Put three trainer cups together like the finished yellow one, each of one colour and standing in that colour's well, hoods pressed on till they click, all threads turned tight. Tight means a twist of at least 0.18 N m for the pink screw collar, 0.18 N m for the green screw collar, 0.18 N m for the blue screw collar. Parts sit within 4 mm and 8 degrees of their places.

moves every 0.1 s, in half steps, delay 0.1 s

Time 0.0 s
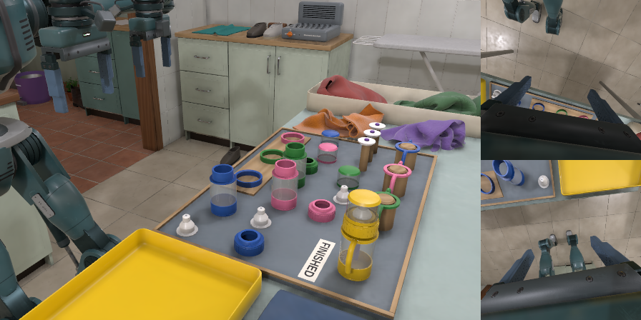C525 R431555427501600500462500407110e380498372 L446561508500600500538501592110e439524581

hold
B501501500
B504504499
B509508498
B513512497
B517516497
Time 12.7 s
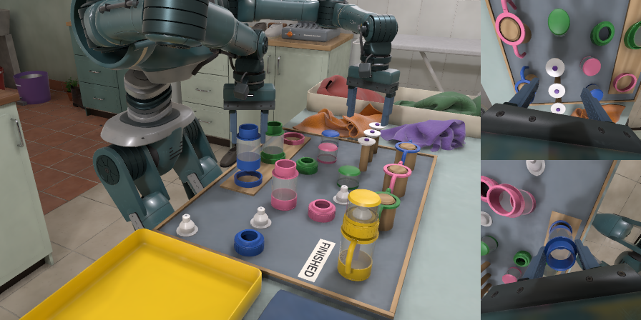C525 R505592466500600500400500499054e477516400 L584589489500600500425500567082e567532562

L599512484500474500500e496506450
L593522486500474498500e494508444
L567540489500478498500
L538546494500484498500
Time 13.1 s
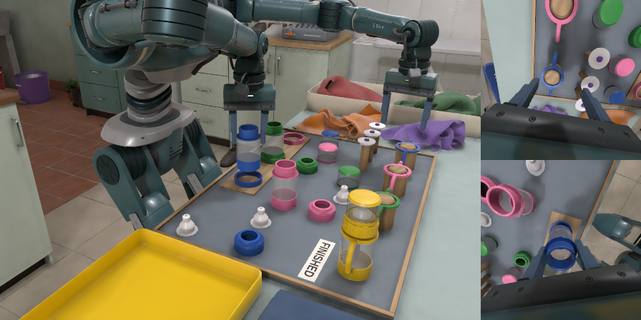C525 R505592466500600500400500498054e477516400 L603593486499600500414499551082e566534551

L514534497500492498500
L504514498
hold
hold
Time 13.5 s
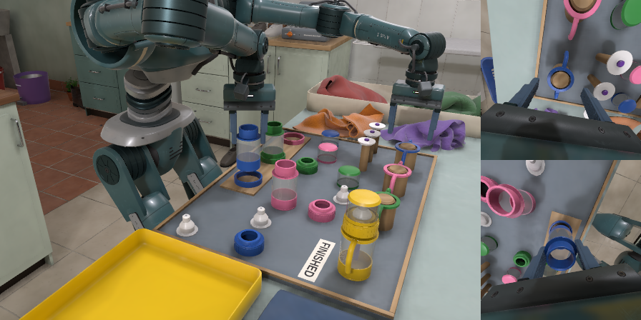C525 R505592466500600500400500498054e477516400 L605598486500600500412500548082e565536549

hold
hold
R500520502
R500536504 L500504500
R500534502 L500516498
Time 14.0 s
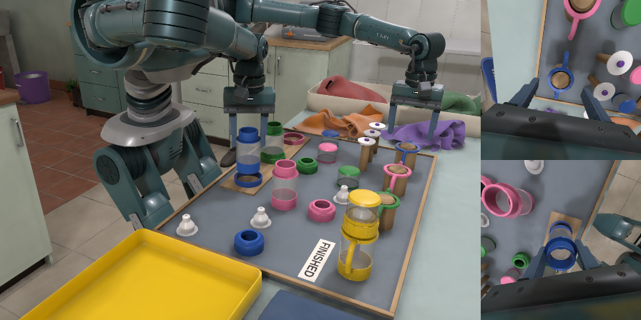C525 R505596467499600500400499498054e478518400 L605598486500600500412500548082e565536550

R500522500 L500528496
R500516500 L498536496
R500516500 L500534498
R500514500 L500524500
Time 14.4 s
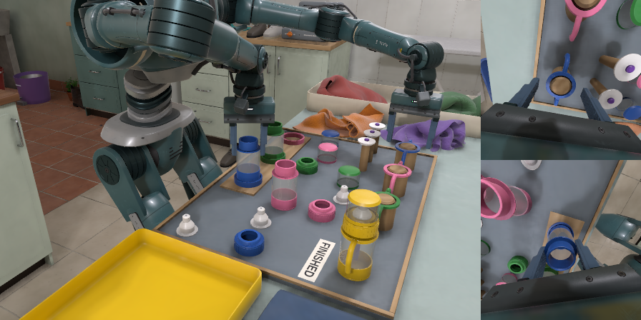C525 R505601467500600500400500498054e479521400 L605605485500600500412500548082e564539548

R500510500 L500512500
L500506500
L500502500
hold
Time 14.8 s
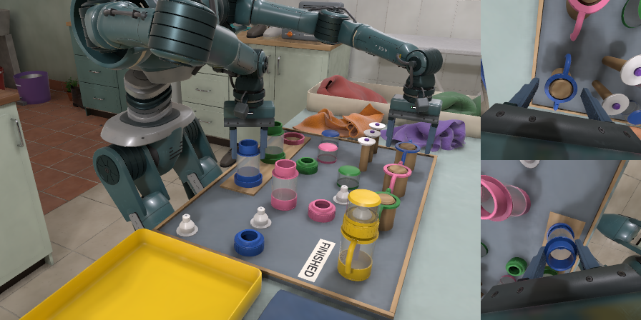C525 R505602467500600500400500498054e479522401 L605607485500600500412500548082e564540548

L500500500500500500472
L500500500
hold
hold
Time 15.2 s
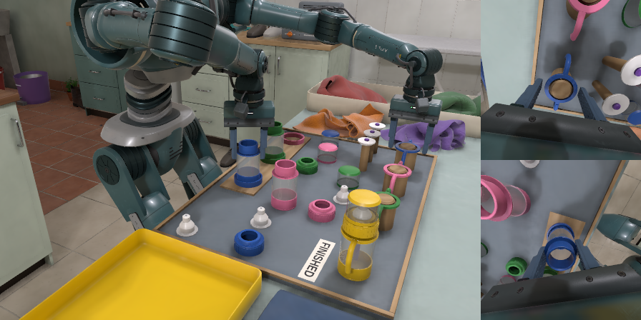C525 R505602467500600500400500498054e479522401 L605607485500600500412500548061e564540548

hold
hold
R500500500498498500518
hold
R500500500500500500500
